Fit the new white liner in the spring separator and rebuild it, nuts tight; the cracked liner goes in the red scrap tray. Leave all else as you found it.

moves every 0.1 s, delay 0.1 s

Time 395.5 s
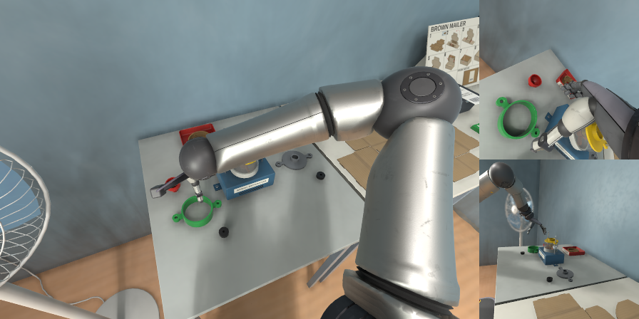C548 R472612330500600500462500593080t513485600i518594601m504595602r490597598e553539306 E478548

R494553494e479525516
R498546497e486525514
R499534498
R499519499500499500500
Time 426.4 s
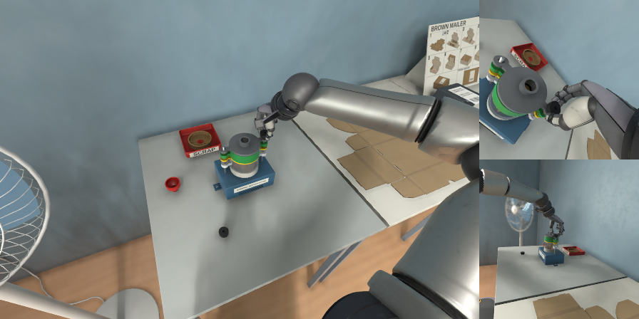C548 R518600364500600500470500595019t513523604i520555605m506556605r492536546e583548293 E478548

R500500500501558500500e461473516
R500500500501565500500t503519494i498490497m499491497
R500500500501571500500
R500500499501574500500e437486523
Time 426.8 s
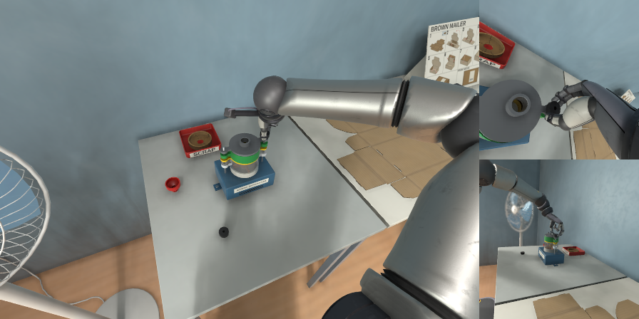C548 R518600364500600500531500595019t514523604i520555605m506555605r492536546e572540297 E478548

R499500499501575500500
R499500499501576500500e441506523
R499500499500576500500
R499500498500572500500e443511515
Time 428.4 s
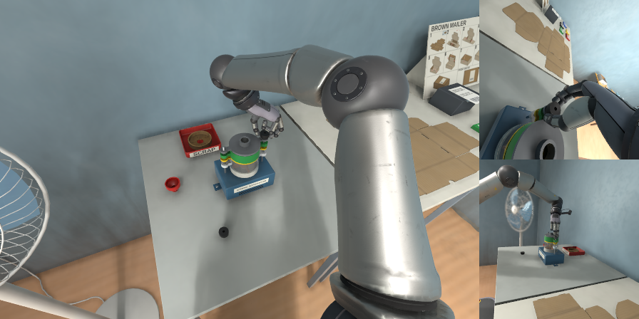C548 R518600364500600501600500501024t514520605i519557605m506557605r492536546e539535305 E478548

R499499498500426499500r500499504
R498499498500426499500r500499504e565502480
R498499498500428499500r500499505
R498499498500432500500r500499505e565522483
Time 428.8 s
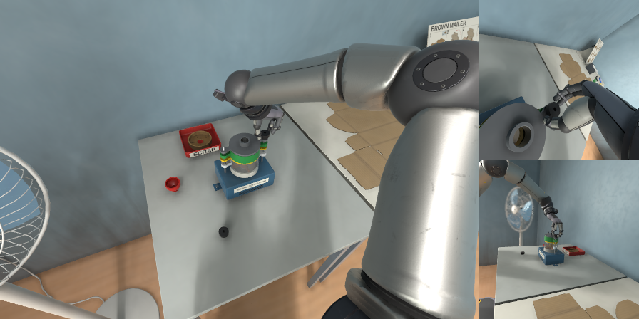C548 R519600364500600500568500573032t513516605i519561605m506562605r492535550e555529298 E478548

R498499498500439500500
R498499499501445500500
R499499499501449499500r500500501e538530490
R499499499501450499500r500500501
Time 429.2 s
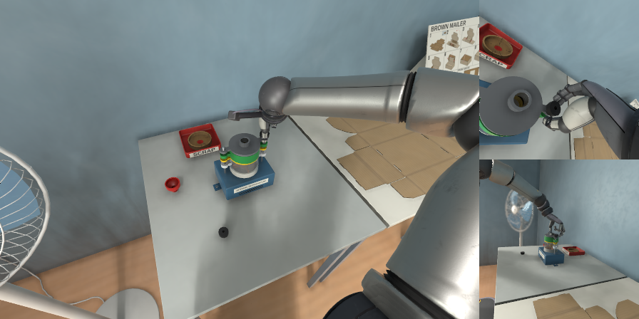C548 R518601363500600500504500600033t513516605i519561605m506562605r492534555e574537293 E478548

R500499500500451499500
R500499500500451500500
R500499500500451500500
R500499500501450500500
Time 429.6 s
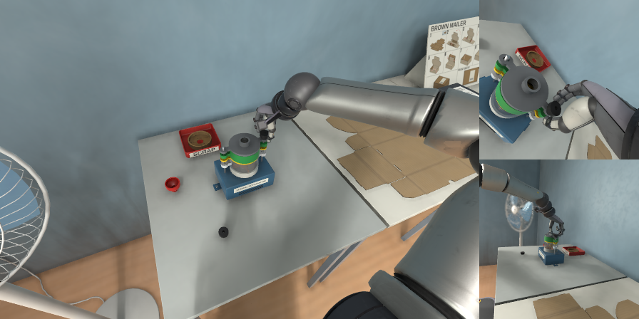C548 R518601363501600499451501587033t513516605i519561605m506562605r492534555e582546291 E478548

R500499500501450500500
R499499500501449500500
R499499499500446500500
R498499499500441500500
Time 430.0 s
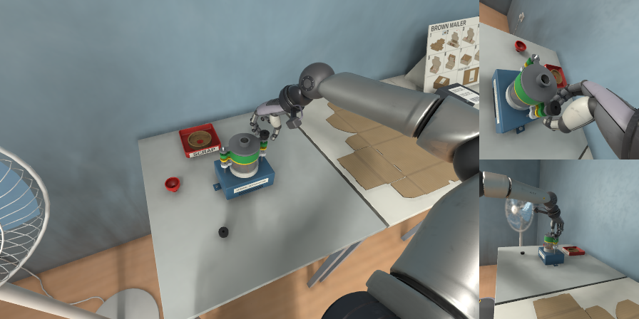C548 R518601363501600500413501549033t513516605i519561605m506562605r492534555e583552294 E478548

R498499499500434500500
R498499499500429501500
R498499499500426501500
R498498499500429502500
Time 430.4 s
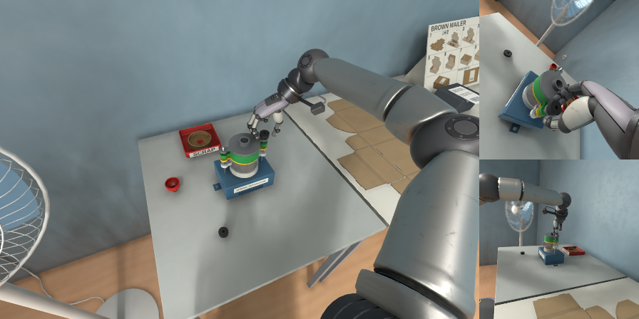C548 R519601364502600500402502483033t513516605i519561605m506562605r492534555e571554304 E478548

R497498498500448502500
R498498498499470501500
hold
hold
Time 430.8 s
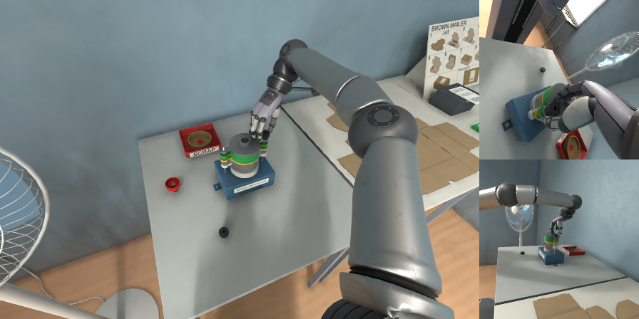C548 R518600363500600500431500428033t513516605i519561605m506562605r492534555e554556312 E478548

hold
hold
Rt500505500i501497500m500496500
hold
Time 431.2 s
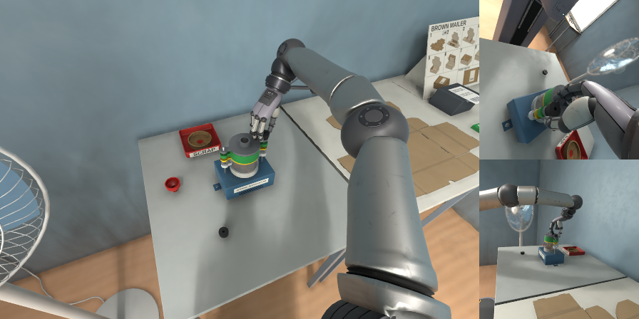C548 R518600363500600500434500425031t513517605i520561605m506561605r492534555e552556313 E478548

Rt500505500i500497500m500496500
Rt499504500i500497500m500496500
Rt499500500i500497501m500496501
Ri500497501m500495501
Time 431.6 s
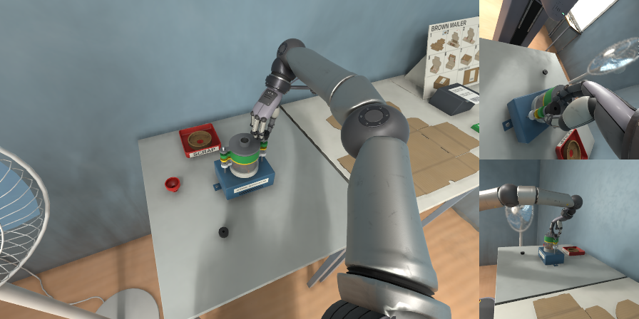C548 R518600363500600500433500425024t513521605i520557605m506557605r492534555e552556313 E478548

Ri500496500m500501500
Ri500494500m500501499
Ri500494500
Rt501508499i499496499m500494499r500500499
Rt501514496i498494497m499491497r500500498
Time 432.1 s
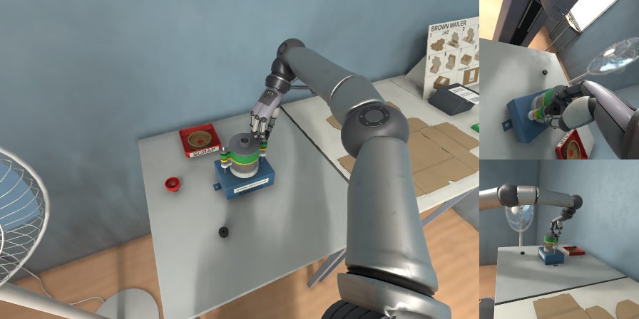C548 R518600363500600500433500425023t513519605i521554606m506557605r492534555e552556313 E478548

Rt502520494i498491496m499489496r500500497
R500500500501513500500t501516495i499492497m499492497
R500499500501535499500t501513497i499493498r500500498e540495484
R501499500501556499500t500513497r500500498
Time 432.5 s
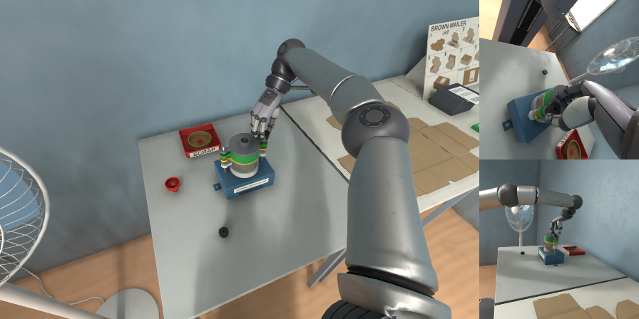C548 R518600363500600500432500427019t513522604i520554605m505554605r492534553e553556313 E478548

R501499500501568500500t501515496i498491497m500491497r500500498
R501499499501571501500t501516495i498490497r500500498
R500500499501568502500t502518494i498488496m500488495r500500498
R500500499501563502500r500500498e540497468
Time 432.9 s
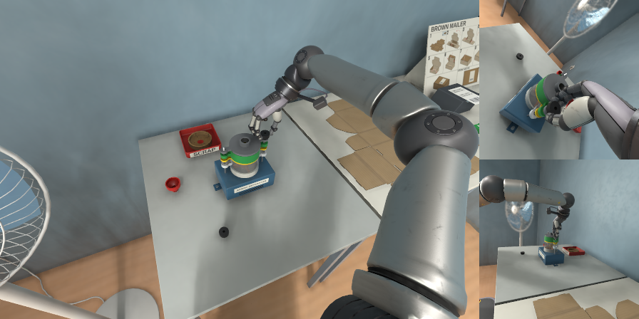C548 R519601364503600501401503484019t512523604i520555606m505555606r492534551e572553304 E478548

R499499499501557502500r500501498
R499499499501553502500
R500499500501551502500
R500499499501550501500
